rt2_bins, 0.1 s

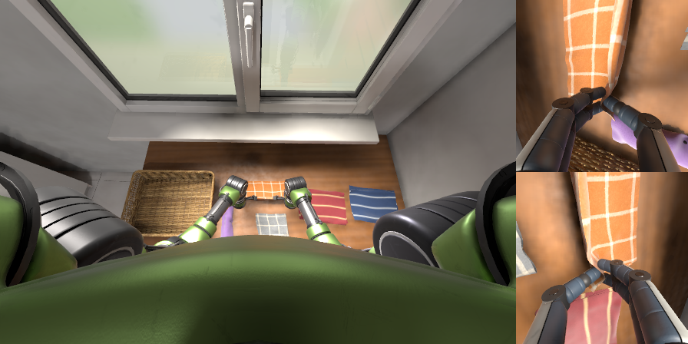R 338 -156 52, 36 -1 -93, 93 0 36, 0, tips 0 -10 145, 12 2 147, -12 3 147. L 338 88 52, 36 0 -93, -93 1 -36, 0, tips 0 10 145, 12 -3 147, -12 -2 146. Base. Head 0 69. Camera 88 0 1054, 36 0 -93, 0 -100 0

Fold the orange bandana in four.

0 124 128 124 128 127 128 254 128 128 128 128 128 128 128 128 128 124 128 124 128 128 128 255 128 128 128 128 128 128 128 128 128 128 128 128 128 128
